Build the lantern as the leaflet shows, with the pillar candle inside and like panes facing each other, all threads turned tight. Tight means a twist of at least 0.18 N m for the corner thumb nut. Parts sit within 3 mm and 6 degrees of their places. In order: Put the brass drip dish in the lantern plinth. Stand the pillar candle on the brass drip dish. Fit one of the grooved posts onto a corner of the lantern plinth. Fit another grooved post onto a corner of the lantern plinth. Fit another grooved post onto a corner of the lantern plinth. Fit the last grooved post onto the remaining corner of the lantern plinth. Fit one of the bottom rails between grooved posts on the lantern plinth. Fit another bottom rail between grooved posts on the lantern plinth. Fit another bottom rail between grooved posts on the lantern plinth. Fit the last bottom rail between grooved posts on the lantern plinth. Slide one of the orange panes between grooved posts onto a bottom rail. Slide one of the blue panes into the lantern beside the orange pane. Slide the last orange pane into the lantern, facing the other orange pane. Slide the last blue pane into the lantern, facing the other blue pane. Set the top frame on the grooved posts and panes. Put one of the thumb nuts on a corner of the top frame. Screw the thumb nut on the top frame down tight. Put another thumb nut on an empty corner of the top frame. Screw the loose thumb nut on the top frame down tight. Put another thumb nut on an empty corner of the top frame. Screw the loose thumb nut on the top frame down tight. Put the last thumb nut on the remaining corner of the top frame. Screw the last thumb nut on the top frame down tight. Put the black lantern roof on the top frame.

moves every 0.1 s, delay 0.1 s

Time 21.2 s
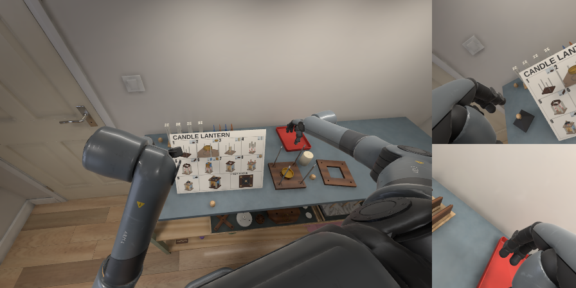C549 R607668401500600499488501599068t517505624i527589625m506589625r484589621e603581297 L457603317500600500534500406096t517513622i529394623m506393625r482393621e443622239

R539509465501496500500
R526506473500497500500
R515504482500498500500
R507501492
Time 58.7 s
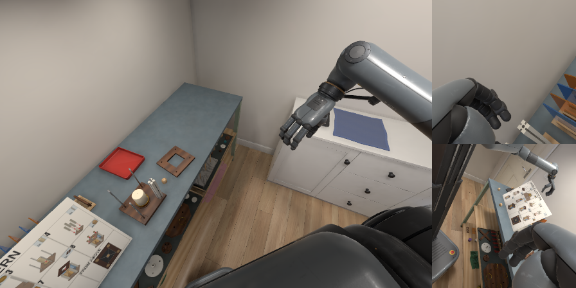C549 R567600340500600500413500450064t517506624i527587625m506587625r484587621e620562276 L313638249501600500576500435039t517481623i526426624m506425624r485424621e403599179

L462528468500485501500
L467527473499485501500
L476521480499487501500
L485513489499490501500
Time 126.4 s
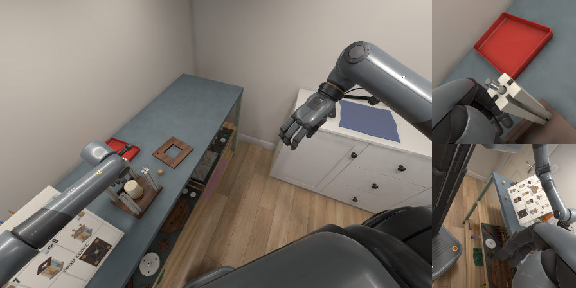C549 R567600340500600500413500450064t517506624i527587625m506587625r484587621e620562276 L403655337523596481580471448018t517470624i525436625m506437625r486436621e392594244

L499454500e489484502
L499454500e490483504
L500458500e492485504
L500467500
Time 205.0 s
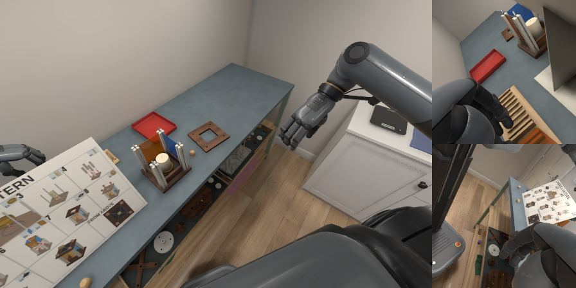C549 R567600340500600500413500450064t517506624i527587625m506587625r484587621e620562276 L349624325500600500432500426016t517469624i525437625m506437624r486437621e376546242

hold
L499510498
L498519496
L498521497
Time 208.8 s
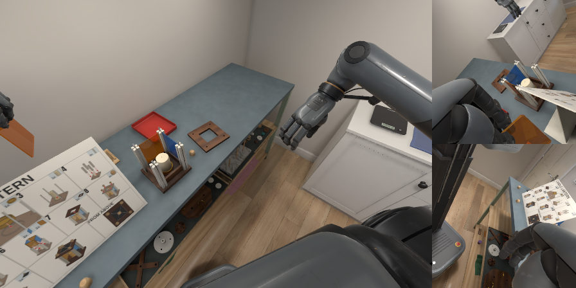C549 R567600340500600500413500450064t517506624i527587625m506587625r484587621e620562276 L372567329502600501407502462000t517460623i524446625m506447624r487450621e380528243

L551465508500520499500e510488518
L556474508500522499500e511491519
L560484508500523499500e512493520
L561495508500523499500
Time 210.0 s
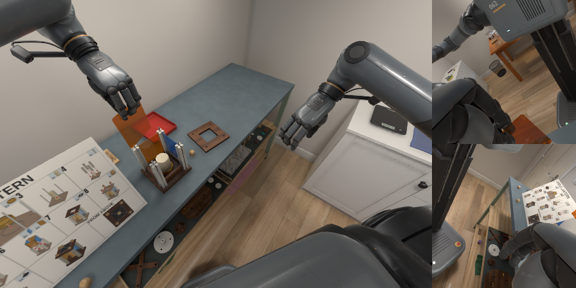C549 R567600340500600500413500450064t517506624i527587625m506587625r484587621e620562276 L443574338505600498415506552000t517460623i524446625m506447624r487450621e396529270

L532532502500517499500e522515522
L520523501500514499500
L510514500500510499500
L504506500500505500500
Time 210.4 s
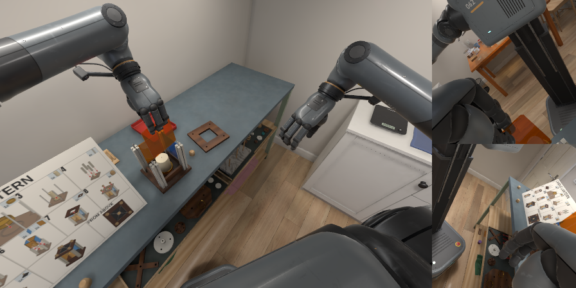C549 R567600340500600500413500450064t517506624i527587625m506587625r484587621e620562276 L455587338506600496429507570000t517460623i524446625m506447624r487450621e405536280

hold
hold
hold
L497505501
L495511501500501500500
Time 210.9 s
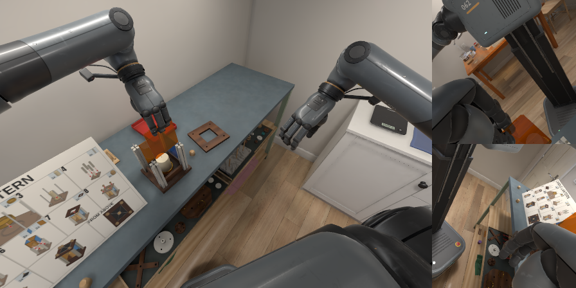C549 R567600340500600500413500450064t517506624i527587625m506587625r484587621e620562276 L456588339506600495431507572000t517460623i524446625m506447624r487450621e407537281

L495513501
L496512501500501500500
L499510500
L500507500
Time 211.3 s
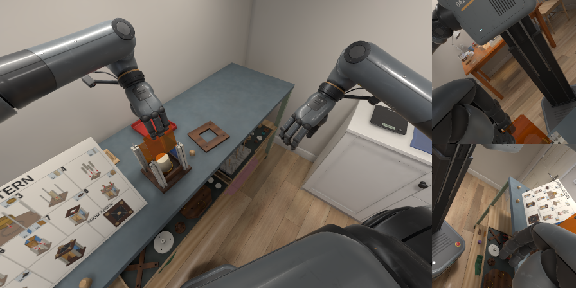C549 R567600340500600500413500450064t517506624i527587625m506587625r484587621e620562276 L454593339506600495432507573000t517460623i524446625m506447624r487450621e407540282

hold
L500501500
Lm500506497
hold
L500501499
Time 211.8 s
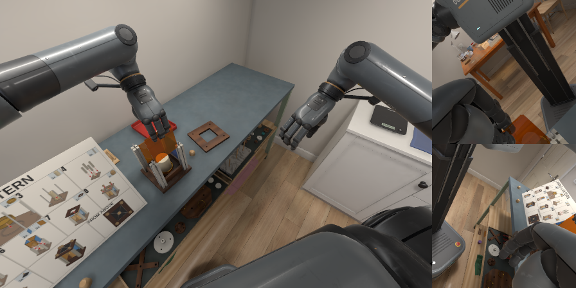C549 R567600340500600500413500450064t517506624i527587625m506587625r484587621e620562276 L454595339505600495432507573000t517460623i524446625m506447624r487450621e407541282

L501507498501500501500
L503515498501500503500e501501501
L503520498501500503500
L503522499502500503500
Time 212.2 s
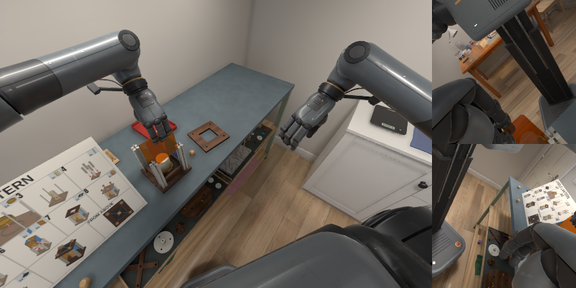C549 R567600340500600500413500450064t517506624i527587625m506587625r484587621e620562276 L455599339503600496432505573000t517460623i524446625m506447624r487450621e407542282

L502527499
L501531499
L499532500e503513504
L499531500e503511502
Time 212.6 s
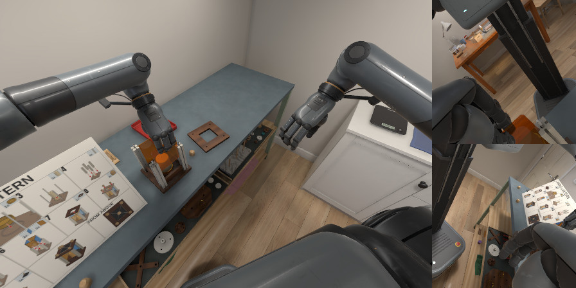C549 R567600340500600500413500450064t517506624i527587625m506587625r484587621e620562276 L456610338501600498432502573000t517460623i524446625m506447624r487450621e407547282

L500524500
L501517500
L500509500
L500502500
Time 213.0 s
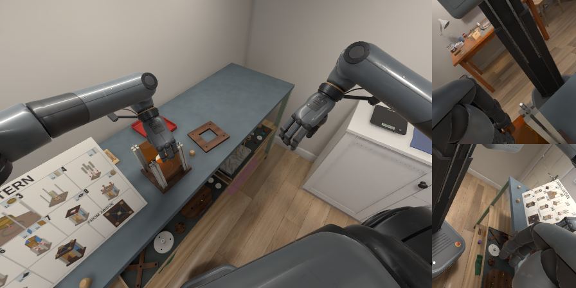C549 R567600340500600500413500450064t517506624i527587625m506587625r484587621e620562276 L456622338501600498432502573000t517460623i524446625m506447624r487450621e409552283

hold
hold
Lt503476490i499517493m500504498r500504498
Lt501492497i500506498m500501499r500501499
Lt500501500i500499500m500499500r500499500
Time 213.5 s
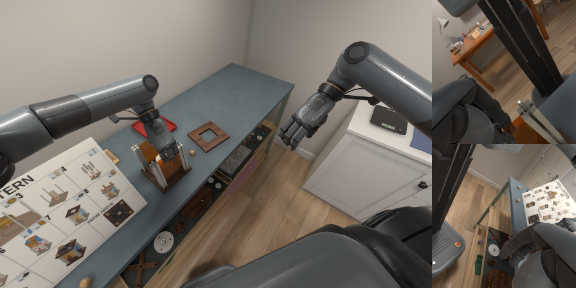C549 R567600340500600500413500450064t517506624i527587625m506587625r484587621e620562276 L456622339501600498432502573000t517460624i524446625m506447624r487449621e409552283

Lt500501500i500499500m500499500r500499500
Lt500501500i500498500m500498500r500498500
Lt500502500i500498500m500497500r500497500
Lt500505499i501494499m500494500r499493500
Lt500508500i501492499m500493500r499491500
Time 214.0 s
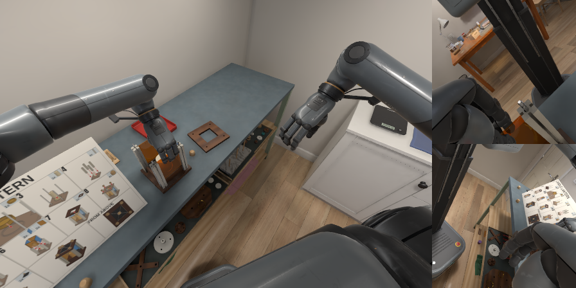C549 R567600340500600500413500450064t517506624i527587625m506587625r484587621e620562276 L456622339501600498432502573003t517463624i524443626m506445624r487447621e409552283

Lt500506500i501494499m500494500r499491500
Li500497500
L500498499
L500488500i500501500
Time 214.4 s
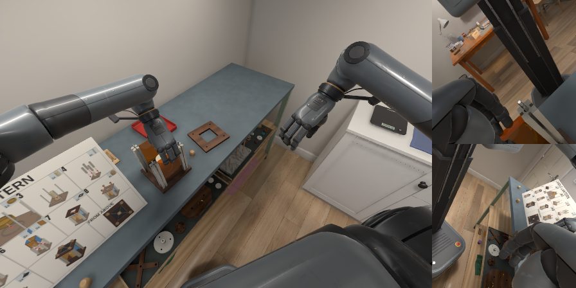C549 R567600340500600500413500450064t517506624i527587625m506587625r484587621e620562276 L456622339501600498432502573016t517470624i525436625m506438624r486437621e409552283

L499476500500499500500
L495465500500495500500e491481494
L488459500500489500500e484477488
L473456499500481500500e474477479
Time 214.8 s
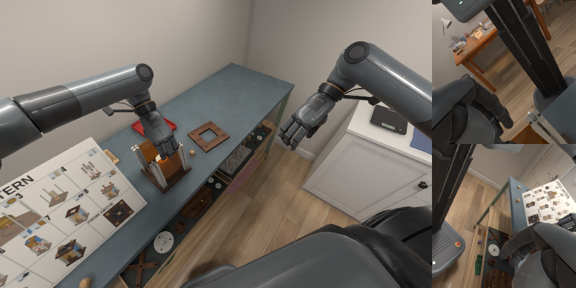C549 R567600340500600500413500450064t517506624i527587625m506587625r484587621e620562276 L454610339501600498428502569016t517470624i525437625m506437624r486436621e404544280

L459458498500475500500e468478472
L450462497500473500500e468479467
L446467497500473500500
L444473497500473500500
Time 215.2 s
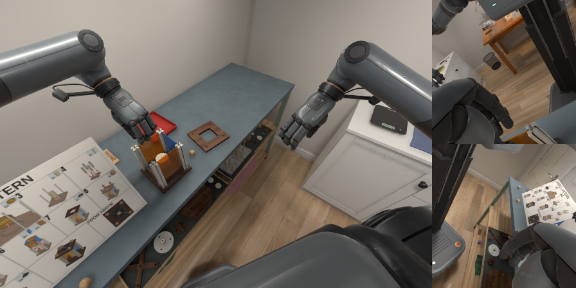C549 R567600340500600500413500450064t517506624i527587625m506587625r484587621e620562276 L439594338501600499410501543016t517470624i525437625m506437624r486436621e394537270

L442478496500473500500e478489465
L440484495500473500500e482489465
L438489494500472501500
L437495492500471501500
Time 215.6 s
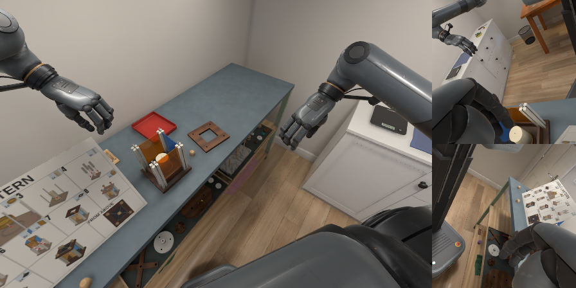C549 R567600340500600500413500450064t517506624i527587625m506587625r484587621e620562276 L413584336502600500400502502016t517470624i525437625m506437624r486436621e384532254

L438500491500472501500
L439506489500472500500e491498471
L440511488500473500500
L442516487500474501500
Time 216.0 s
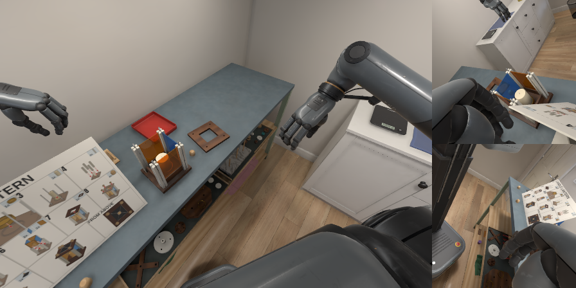C549 R567600340500600500413500450064t517506624i527587625m506587625r484587621e620562276 L386584332501600500409501459016t517470624i525437625m506437624r486436621e378531241

L443522485500476501500
L447528483500481501500
L451534482500487501500e497509494
L459542483500494500500e498513503
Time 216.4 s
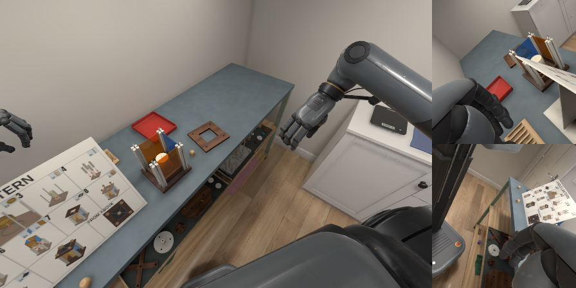C549 R567600340500600500413500450064t517506624i527587625m506587625r484587621e620562276 L358595324501600500430500428016t517470624i525437625m506437624r486436621e375535232

L468547486e499519508
L479548490e500520510
L488544494500500501500
L495533497
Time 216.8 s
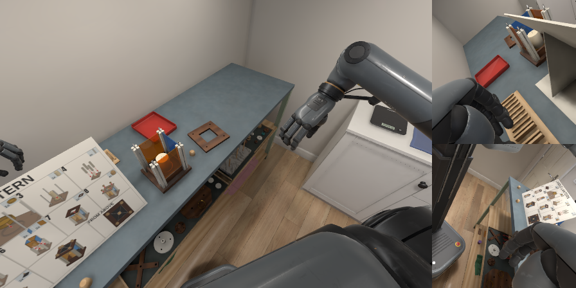C549 R567600340500600500413500450064t517506624i527587625m506587625r484587621e620562276 L346613319501600500433500426016t517470624i525437625m506437624r486436621e375542235

L499522499
L501510500
L500503500
hold
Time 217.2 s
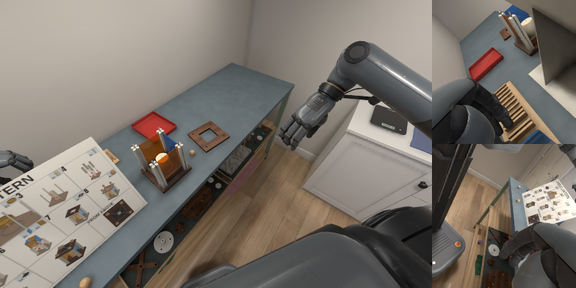C549 R567600340500600500413500450064t517506624i527587625m506587625r484587621e620562276 L344623318500600500433500426016t517470624i525437625m506437624r486436621e375547238

hold
L500510499
L499519499
L499521500
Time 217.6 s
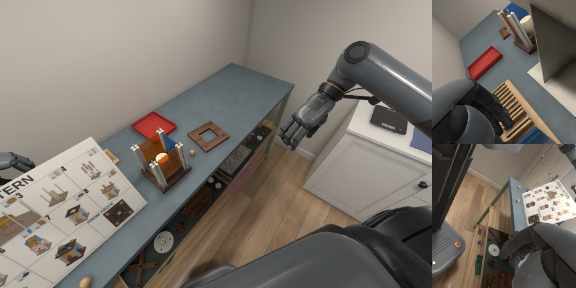C549 R567600340500600500413500450064t517506624i527587625m506587625r484587621e620562276 L344627318500600499433499426016t517470624i525437625m506437624r486436621e375548238

L499518500
L500510500
hold
hold
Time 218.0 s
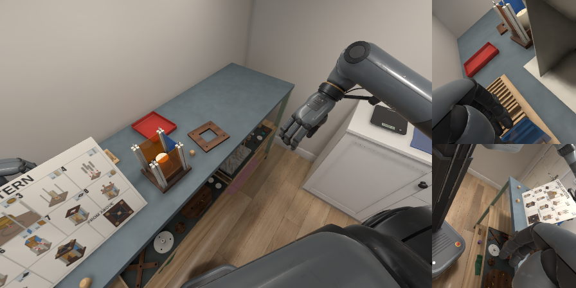C549 R567600340500600500413500450064t517506624i527587625m506587625r484587621e620562276 L344633318500600500433500426016t517470624i525437625m506437624r486436621e376552240

hold
L500500500
Lt500495500i500505500m500504500r500505500
hold
Lt500495500i500505500m500504500r500505500
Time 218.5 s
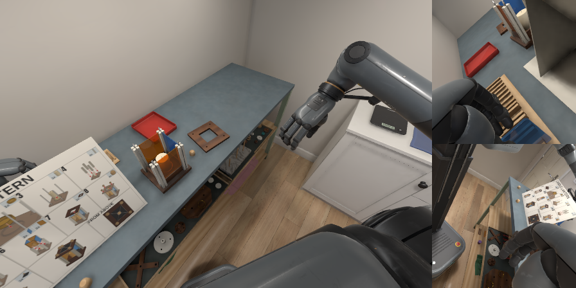C549 R567600340500600500413500450064t517506624i527587625m506587625r484587621e620562276 L344633318500600500433500426013t517468624i525439625m506439624r486439621e376552240

Lt500495500i500505500m500504500r500505500
Lt500496500i500505500m500504500r500505500
Lt500495500i500505500m500504500r500505500
Lt500497500m500505500r500505500
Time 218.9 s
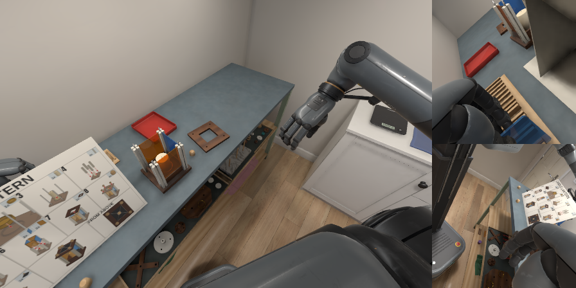C549 R567600340500600500413500450064t517506624i527587625m506587625r484587621e620562276 L344632318500600500433500426003t517463624i524444625m506443624r487444621e376552240

Lt500500499i500500499m500505500
Lt501488496i499508497m500502499r500504500
Lt503476490i499514494m500503497
Lt505467484i498519492m500505496
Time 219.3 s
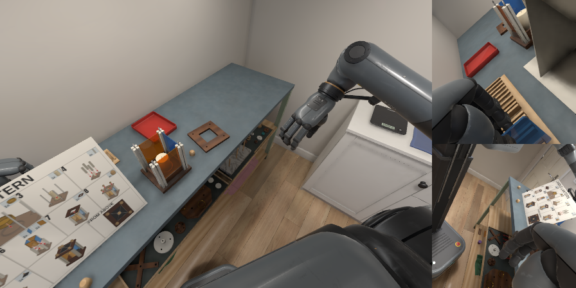C549 R567600340500600500413500450064t517506624i527587625m506587625r484587621e620562276 L344632318500600500433500426000t516462624i524446625m506447624r487449621e376552240

Lm500506496r501506497
Lt505470485m500507496r501507496
Li498519491
hold
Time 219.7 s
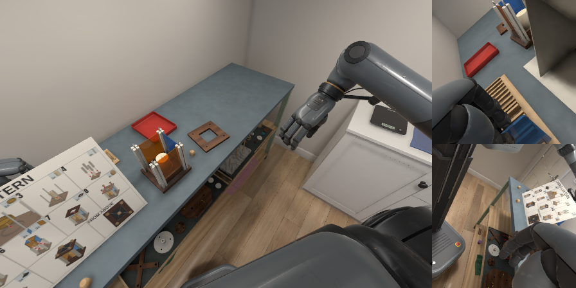C549 R567600340500600500413500450064t517506624i527587625m506587625r484587621e620562276 L344633318500600500433500426000t516460623i524446625m506447623r487449621e376552240

Lr500505497
hold
L500494500
L500482500e498488497
L504470507e499483498
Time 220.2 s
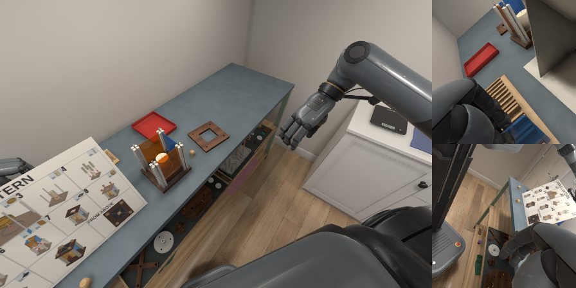C549 R567600340500600500413500450064t517506624i527587625m506587625r484587621e620562276 L344632318500600500433500426000t516460623i524446625m506447623r487449621e376551240

L513463519e501482503
L523461530
L530462537501501500500
L536465538501502499500
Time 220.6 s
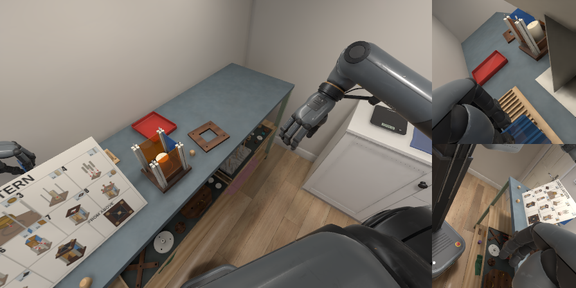C549 R567600340500600500413500450064t517506624i527587625m506587625r484587621e620562276 L351615328500600500433500426000t517460623i524446625m506447623r487449621e377542242

L540467536
L544468533501501500500e506485512
L547470529501501500500e507483510
L551472525501501500500e506485509
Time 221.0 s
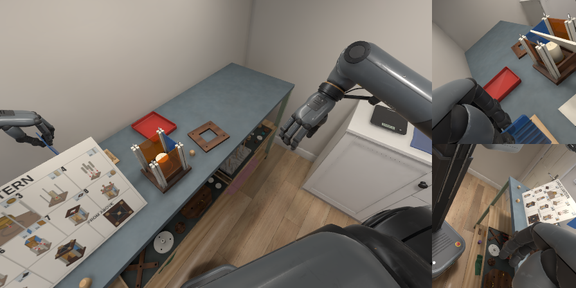C549 R567600340500600500413500450064t517506624i527587625m506587625r484587621e620562276 L369600343501600501431501428000t517460623i524446625m506447623r487449621e380536247

L554474521501501499500m500506497r500504498e505487507
L556477516501501499500e505486505
L558480511501501499500e505485503
L560484504501502500500e504486500
